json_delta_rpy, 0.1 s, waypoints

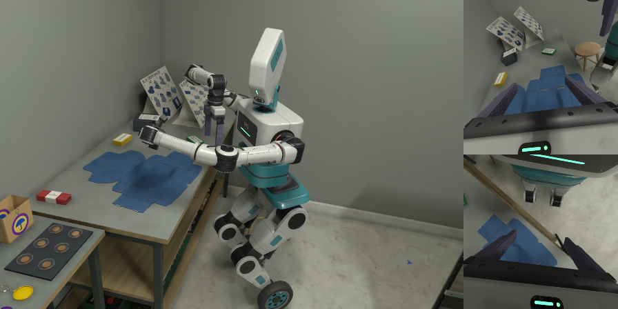R 305 0 1020, 0 0 -100, 0 100 0, 128. L 501 -102 977, -36 -78 -52, -83 52 -20, 128. Base. Camera 790 1279 1663, -37 -81 -46, -92 37 9

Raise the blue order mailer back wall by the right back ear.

{"right": {"position": {"x": -0.3, "y": 0.4, "z": 0.0}}, "left": {"position": {"x": -7.2, "y": 3.1, "z": -23.5}, "rotation": {"roll": 11.4, "pitch": -0.7, "yaw": -4.4}}, "base": {"forward": 0.1, "left": -0.2, "turn_left": 0.0}}
